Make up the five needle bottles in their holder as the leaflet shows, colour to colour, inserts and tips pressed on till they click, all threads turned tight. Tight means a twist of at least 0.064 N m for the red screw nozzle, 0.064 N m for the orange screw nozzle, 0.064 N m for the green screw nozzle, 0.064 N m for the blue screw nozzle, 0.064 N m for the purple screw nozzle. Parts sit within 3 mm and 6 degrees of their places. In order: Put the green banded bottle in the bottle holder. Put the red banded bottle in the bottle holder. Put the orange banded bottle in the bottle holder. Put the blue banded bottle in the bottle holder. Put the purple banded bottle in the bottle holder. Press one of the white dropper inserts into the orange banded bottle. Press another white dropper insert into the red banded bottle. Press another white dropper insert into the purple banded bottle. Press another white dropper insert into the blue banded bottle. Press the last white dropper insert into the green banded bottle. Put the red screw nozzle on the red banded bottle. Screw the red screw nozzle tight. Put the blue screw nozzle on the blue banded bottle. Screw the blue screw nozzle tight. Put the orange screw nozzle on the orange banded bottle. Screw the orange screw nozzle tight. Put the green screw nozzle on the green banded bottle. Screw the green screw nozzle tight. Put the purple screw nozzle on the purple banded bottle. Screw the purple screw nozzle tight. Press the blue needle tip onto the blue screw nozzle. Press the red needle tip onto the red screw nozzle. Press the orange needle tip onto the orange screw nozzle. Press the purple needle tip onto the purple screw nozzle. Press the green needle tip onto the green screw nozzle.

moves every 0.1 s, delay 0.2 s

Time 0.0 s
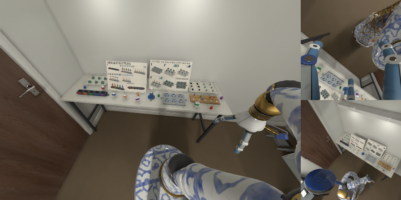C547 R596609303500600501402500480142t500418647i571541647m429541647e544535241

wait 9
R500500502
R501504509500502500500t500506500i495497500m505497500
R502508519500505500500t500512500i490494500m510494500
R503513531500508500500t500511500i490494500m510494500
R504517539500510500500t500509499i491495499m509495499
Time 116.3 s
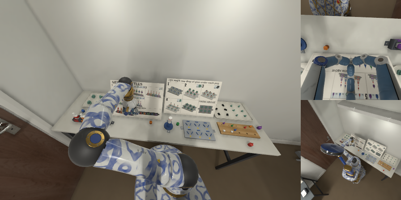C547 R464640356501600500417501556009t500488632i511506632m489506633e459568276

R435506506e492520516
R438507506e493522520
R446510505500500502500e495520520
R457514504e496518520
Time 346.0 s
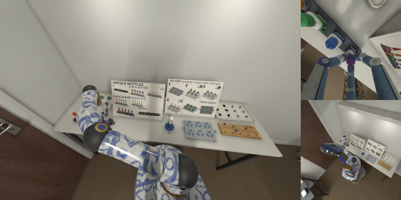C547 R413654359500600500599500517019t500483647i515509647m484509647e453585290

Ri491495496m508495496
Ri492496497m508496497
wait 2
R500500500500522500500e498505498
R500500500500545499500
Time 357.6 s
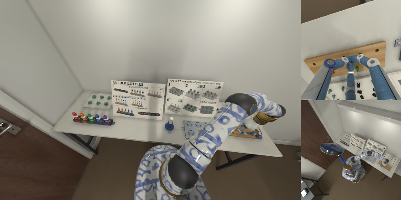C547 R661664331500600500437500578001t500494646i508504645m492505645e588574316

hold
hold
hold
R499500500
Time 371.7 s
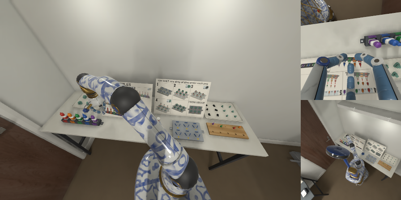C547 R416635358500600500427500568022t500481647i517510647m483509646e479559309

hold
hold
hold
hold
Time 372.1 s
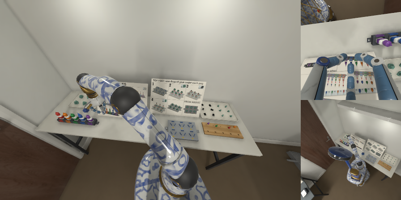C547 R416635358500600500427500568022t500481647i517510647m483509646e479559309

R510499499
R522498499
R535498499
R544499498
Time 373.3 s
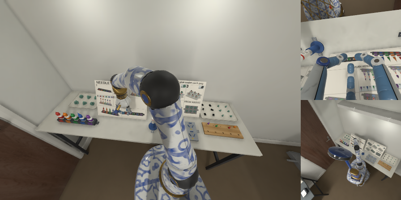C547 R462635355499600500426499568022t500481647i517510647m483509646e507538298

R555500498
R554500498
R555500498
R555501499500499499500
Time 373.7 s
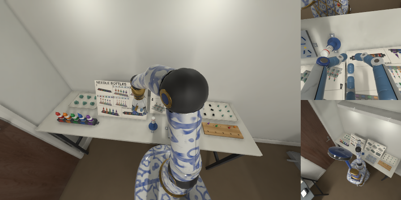C547 R486635354499600501426499567022t500481647i517510647m483509646e518533291

R555502499
R555503499
R555504499
R555504499500499499500
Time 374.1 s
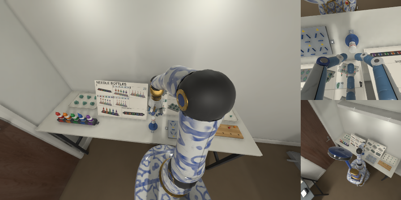C547 R511636353499600501425499566022t500481647i517510647m483509646e525531286

R556504499
R556505499
R555506499
R554507499
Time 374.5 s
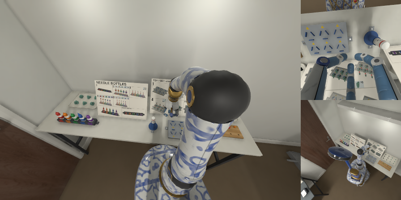C547 R536638352499600500424499565022t500481647i517510647m483509646e529531285

R555508499500499499500
R556508499
R555508499e511508523
R555509498e513510525
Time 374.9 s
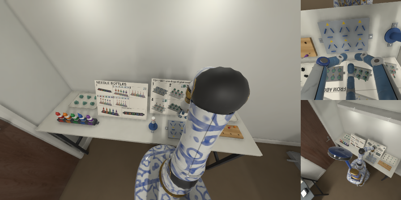C547 R563642350499600500424499565022t500481647i517510647m483509646e535533293

R555510498e518511525
R556510498501499500500e522513524
R555510499
R555510499
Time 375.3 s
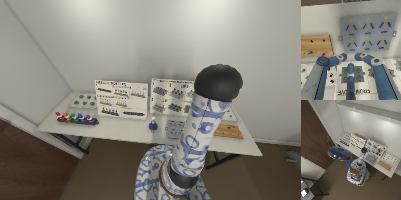C547 R587646349499600500424500565022t500481647i517510647m483509646e543538304

R555509498
R554510498
R554510498
R555510498501499499500
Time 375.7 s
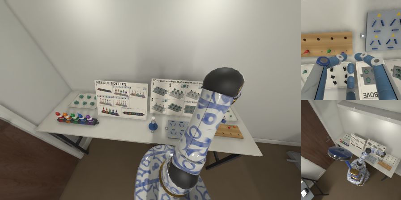C547 R609649348499600500423499564022t500481647i517510647m483509646e553544311

R555510498
R553511499
R549511499
R542512499
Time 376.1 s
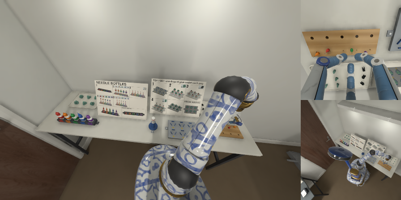C547 R633653346499600499422500563022t500481647i517510647m483509646e569555316

R530512500501500499500
R520511501
R510507501
hold
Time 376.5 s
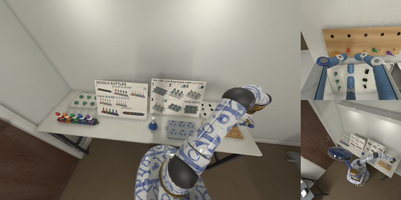C547 R651658345499600499422500563022t500481647i517510647m483509646e582568316

hold
hold
hold
hold
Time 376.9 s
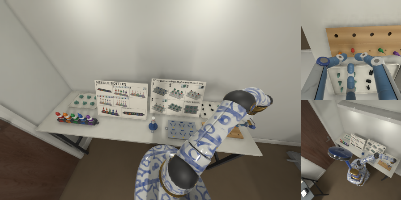C547 R654660345500600500422500563022t500481647i517510647m483509646e585570316

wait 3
R497505497e498500503
R494510495
R496515496
R498517499
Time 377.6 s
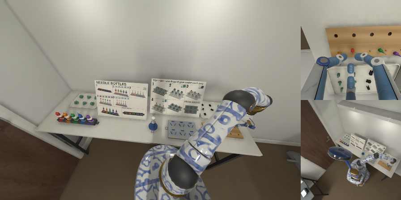C547 R654661345500600500422500563022t500481647i517510647m483509646e584570317

R499516500
R500512500
R500506499
hold
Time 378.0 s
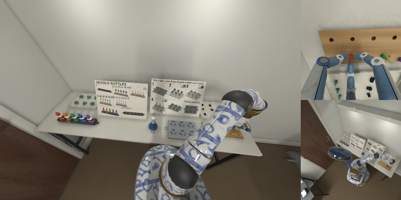C547 R652668344500600500422500563022t500481647i517510647m483509646e584572318

hold
R500500500t500503500i498498500m502499500
Rt500505500i496497500m504498500
hold
Rt500505500i495498500m504498500
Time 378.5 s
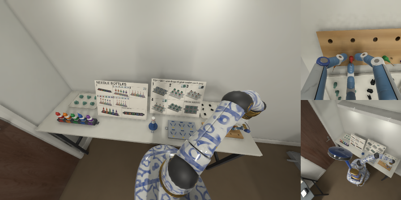C547 R653670344500600500422500563021t500482647i516510647m484509646e585573318

Rt500505500i495498500m504498500
Rt500505500i495498500m504498500
Rt500505500i495497500m504498500
Rt500502499i497498498m502499499
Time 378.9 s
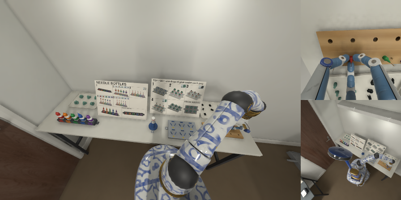C547 R653670344500600500422500563009t500488647i511507647m488507646e585573318

Rt500505497i493495495m506496496
Rt500505496m507496495
Rm506497496
Ri494497497
Rm505498498
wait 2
R500496500
R500492499
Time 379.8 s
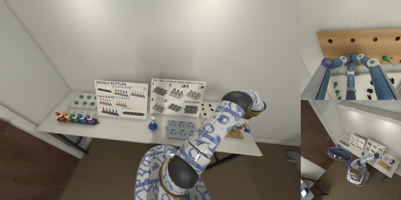C547 R653670344500600500422500563005t500491646i509505646m490506646e585573318

R500487495t500503499
R499482491
R499479488m504497497
R499480487
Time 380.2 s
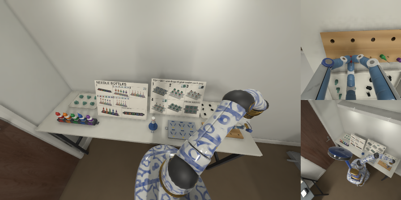C547 R652664342500600500422500563003t500491645i508505646m491505646e583569316

R499484489
R499488492m504498498
R500494495
R500498498
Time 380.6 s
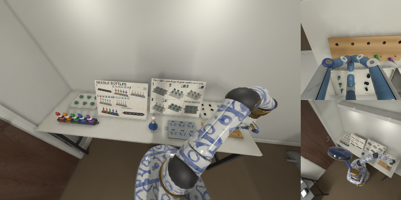C547 R652657337500600500422500563003t500491645i508505646m491505645e582564313

hold
hold
B501502500
B502508500
B505517500
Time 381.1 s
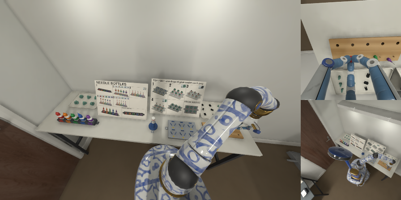C547 R652656336500600500422500563003t500491645i508505646m491505645e582563313

B508526500
B511535500
B513542499
B515549499
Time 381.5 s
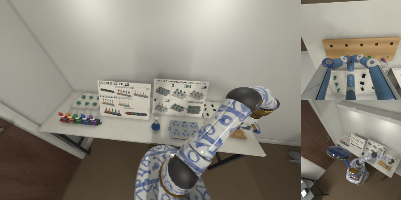C547 R652657336500600500422500563003t500491645i508505646m491505645e581563313

B517555500
B518559500
B519561499
B520564499
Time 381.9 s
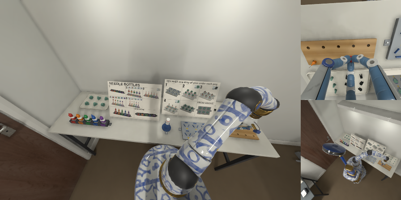C547 R652657336500600500422500563003t500491645i508505646m491505645e581563313

B520564500
B519563500
B518561499
B518557499
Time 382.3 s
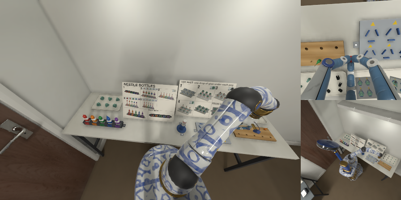C547 R652656336500600500422500563003t500491645i508505646m491505645e582563313

B516552500
B514546500
B512539499
B510531499
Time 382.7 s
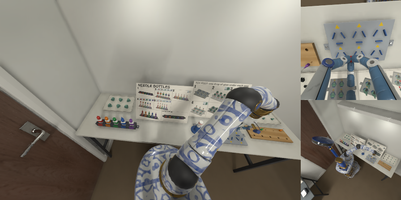C547 R652657336500600500422500563003t500491645i508505646m491505645e582563312

B507522500
B504513500
hold
hold
